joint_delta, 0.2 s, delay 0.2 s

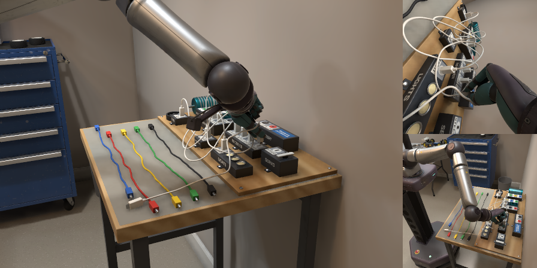R joints 0 78 -47 69 -64 -80 11, 705 -118 885, 61 2 -79, 15 98 14, 0, tips 5 35 125, 17 51 125, 7 44 68, -10 41 60, -22 40 54. Torso joints 751. Base. Camera 265 -842 1190, 36 87 -34, 92 -39 -2

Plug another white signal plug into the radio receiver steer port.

R462433473559488489561500t510513498i501493498m500500500r500501499l501500500 B500500500
